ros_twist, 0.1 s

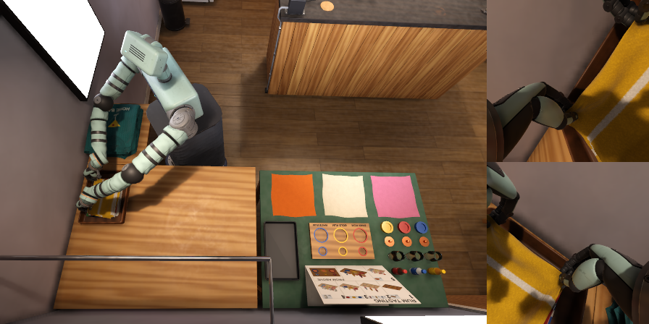R 581 67 70, 9 23 -97, 85 -53 -5, 0, tips 14 37 102, 18 48 104, 4 49 104. L 667 207 69, 8 24 -97, -85 53 5, 1, tips 14 -35 103, 18 -48 105, 4 -49 105. Base. Camera 181 850 1495, -23 -29 -93, -84 53 4

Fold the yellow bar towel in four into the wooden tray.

right_twist: {linear: {x: 0.010, y: -0.009, z: -0.014}, angular: {x: -0.02, y: 0.02, z: 0.01}}
right_gripper: {position: 0.000}
right_thumb: {thumb_x: 0.000, thumb_y: 0.000, thumb_z: 0.000}
right_index: {index_x: 0.000, index_y: 0.000, index_z: 0.000}
right_middle: {middle_x: 0.000, middle_y: 0.000, middle_z: 0.000}
left_twist: {linear: {x: 0.008, y: -0.008, z: -0.020}, angular: {x: -0.01, y: 0.03, z: 0.00}}
left_gripper: {position: 0.000}
left_thumb: {thumb_x: 0.000, thumb_y: 0.000, thumb_z: 0.000}
left_index: {index_x: 0.000, index_y: 0.000, index_z: 0.000}
left_middle: {middle_x: 0.000, middle_y: 0.000, middle_z: 0.000}
cmd_vel: {linear: {x: 0.000, y: 0.000}, angular: {z: 0.00}}
